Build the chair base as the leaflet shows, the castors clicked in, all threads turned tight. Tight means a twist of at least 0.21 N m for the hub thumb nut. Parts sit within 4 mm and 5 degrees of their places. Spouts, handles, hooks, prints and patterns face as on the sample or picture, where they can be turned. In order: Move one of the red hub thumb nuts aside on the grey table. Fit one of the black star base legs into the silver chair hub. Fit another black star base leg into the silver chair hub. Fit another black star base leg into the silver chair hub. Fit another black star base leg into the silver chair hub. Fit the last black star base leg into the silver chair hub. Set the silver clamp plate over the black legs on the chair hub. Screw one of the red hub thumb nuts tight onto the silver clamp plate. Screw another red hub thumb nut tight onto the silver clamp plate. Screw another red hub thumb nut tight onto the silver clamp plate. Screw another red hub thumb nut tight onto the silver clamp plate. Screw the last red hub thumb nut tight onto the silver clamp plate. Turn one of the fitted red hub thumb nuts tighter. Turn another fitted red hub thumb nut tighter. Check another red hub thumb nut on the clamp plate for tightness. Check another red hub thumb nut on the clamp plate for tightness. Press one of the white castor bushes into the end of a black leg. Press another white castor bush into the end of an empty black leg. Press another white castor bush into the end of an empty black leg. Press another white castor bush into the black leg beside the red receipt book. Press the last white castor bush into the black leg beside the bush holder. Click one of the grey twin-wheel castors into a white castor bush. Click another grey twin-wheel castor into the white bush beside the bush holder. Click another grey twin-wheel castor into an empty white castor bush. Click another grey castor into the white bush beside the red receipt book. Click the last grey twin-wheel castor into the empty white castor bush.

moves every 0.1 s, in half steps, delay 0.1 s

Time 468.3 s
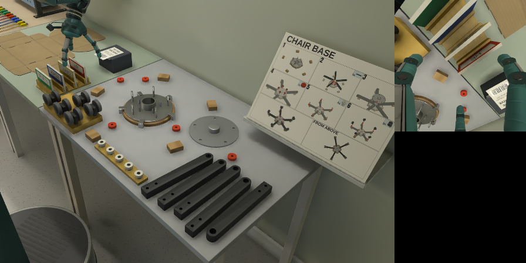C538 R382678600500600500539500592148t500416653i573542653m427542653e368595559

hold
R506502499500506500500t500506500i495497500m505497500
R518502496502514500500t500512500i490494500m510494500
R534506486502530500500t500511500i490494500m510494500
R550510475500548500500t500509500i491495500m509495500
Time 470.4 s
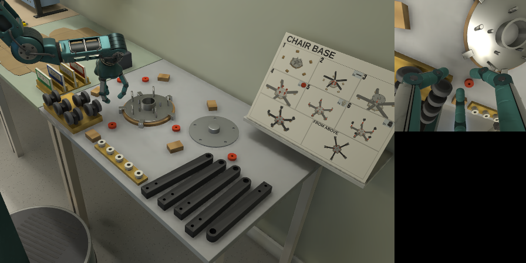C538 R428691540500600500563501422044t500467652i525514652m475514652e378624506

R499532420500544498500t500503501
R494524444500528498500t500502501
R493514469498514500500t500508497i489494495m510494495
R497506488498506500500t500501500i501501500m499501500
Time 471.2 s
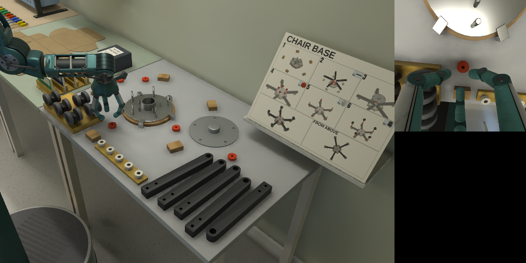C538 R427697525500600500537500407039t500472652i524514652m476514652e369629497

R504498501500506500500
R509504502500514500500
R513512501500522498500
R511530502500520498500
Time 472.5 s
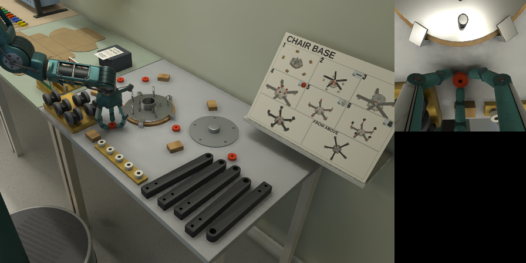C538 R430709525501600501522500402039t500472652i524514652m476514652e372628497

Rt500511500m509495500
Rt500502499i497498499m503498499
Rt500506496i490494494m510494494
Rt500513493i483490489m517490490
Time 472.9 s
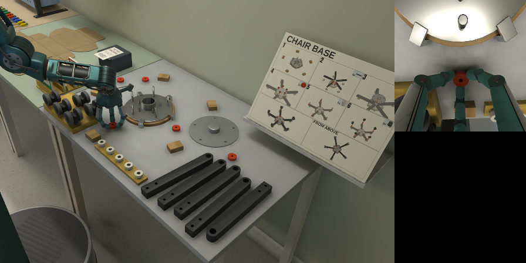C538 R430709525500600501522500402027t500479653i519511653m480511653e372628497

Rt500515493i481489489m519489489
R500500500
hold
hold
R502488500
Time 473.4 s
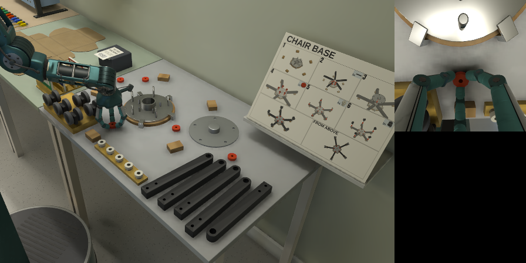C538 R430709525500600501522500402025t500480652i518510652m481511652e372628497

R507476496500502500500
R527474482500512500500
R547478465500520500500
R564486455500526500500
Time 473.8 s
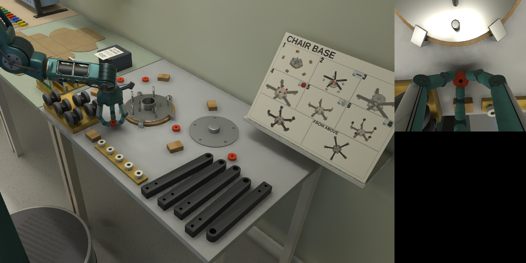C538 R432705524501600501518500402025t500480652i518510652m481511652e373628497

R571496451500528500500
R561510460500524500500
R543522472500516500500
R521524485500508498500
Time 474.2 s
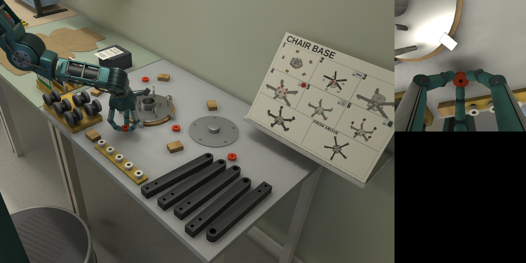C538 R445704514500600501500501400025t500480652i518510652m481511652e384623494

R509520494
hold
R500502500
hold
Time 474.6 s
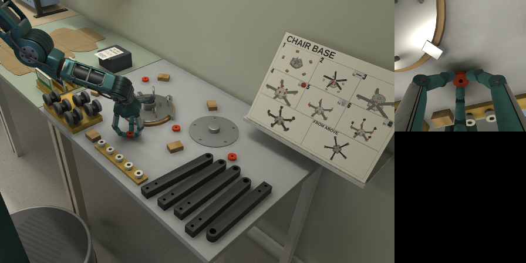C538 R448708512501600501496501400025t500480652i518510652m481511652e389620493

hold
Rt500510495i486492493m514492493
Rt500503499i495497498m505497498
Rt500499500i501500500m499500500
Rt500499500
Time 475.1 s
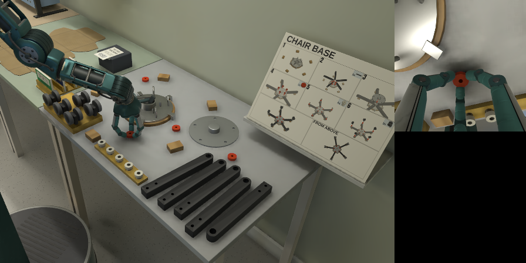C538 R448708512501600501496501400025t500480652i518510652m481511652e389620493

Rt500498500i501501500m499501500
Rt500498500i502501500m498501500
Rt500494500i505503500m495503500
Rt500489500i510506500m490506500
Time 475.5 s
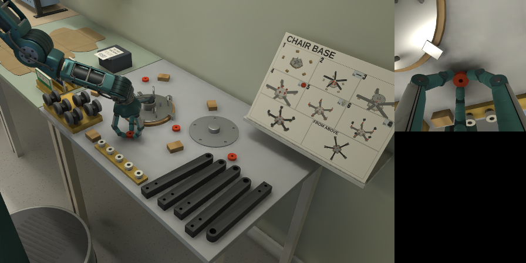C538 R448708512501600501496501400030t500477652i520512652m479512652e389620493

Rt500488500i511506500
Rm493504500
hold
hold
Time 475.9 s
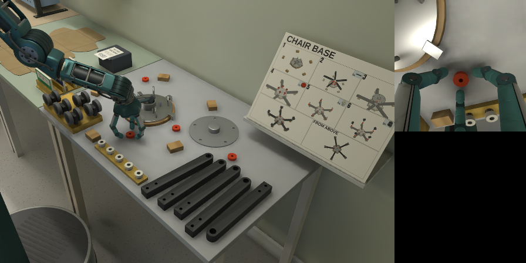C538 R448708512501600501496501400054t500465652i530518652m470518652e389620493

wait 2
R500498500
R500486500
R500470500
R498444500
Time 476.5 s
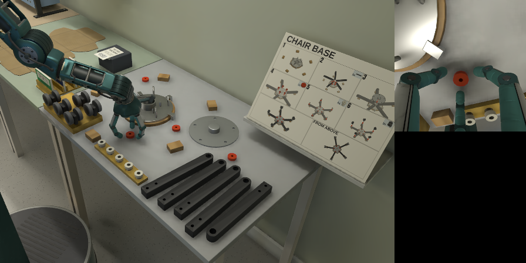C538 R448707512501600501496501400057t500464652i532518652m468518652e388620493

R496418501
R494398499
R485394499
R456406497498502502500
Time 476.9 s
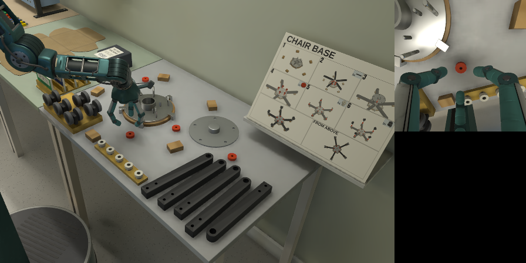C538 R448691512502600501496501400057t500464652i532518652m468519652e381624493

R428428498
R407458498
R405486499
R430508499
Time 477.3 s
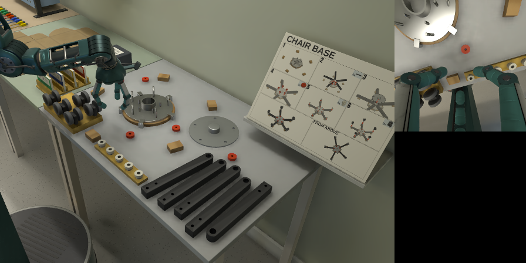C538 R435675512501600500495500400057t500464652i532518652m468519652e368629493

R463520498
R487518499
hold
hold
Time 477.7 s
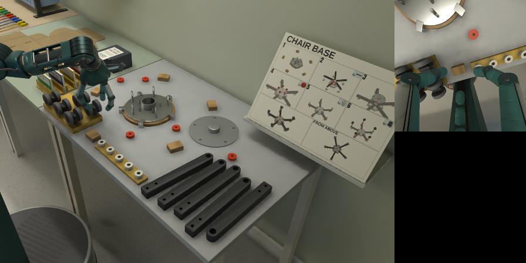C538 R424678511501600500495500400057t500464652i532518652m468519652e358632493

hold
hold
B499500495
B497500485
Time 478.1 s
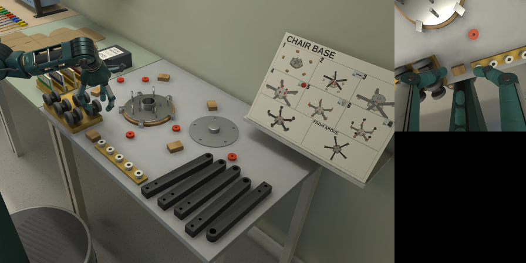C538 R425678511501600500495500400057t500464652i532518652m468519652e358632493

B495500473
B493500463
B491500454
B489501445
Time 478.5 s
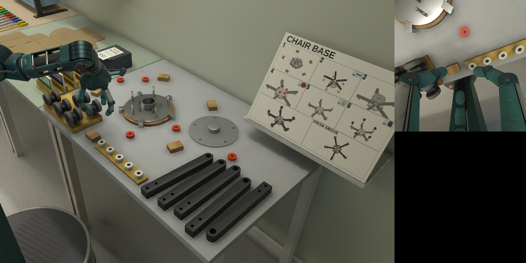C538 R426678504501600500489500401057t500464652i532518652m468519652e359632489

R500500498 B488501437
B486501431
B485501427
B484501422
